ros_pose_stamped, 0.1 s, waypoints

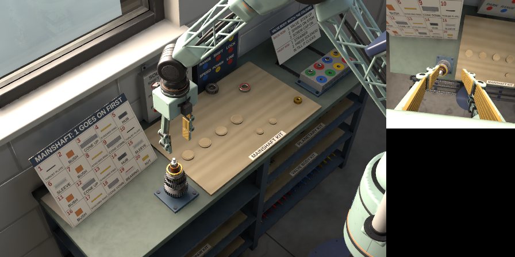R 635 428 257, 2 1 -100, 0 -100 -1, 75. Camera -238 1136 1531, 50 -45 -74, -68 -73 -2
pose: {position: {x: 0.6347, y: 0.4282, z: 0.2566}, orientation: {x: -1.000, y: 0.001, z: -0.008, w: 0.003}}
gripper: {position: 0.0747}

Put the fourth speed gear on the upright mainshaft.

pose: {position: {x: 0.6773, y: 0.3589, z: 0.2436}, orientation: {x: -1.000, y: 0.002, z: -0.001, w: 0.000}}
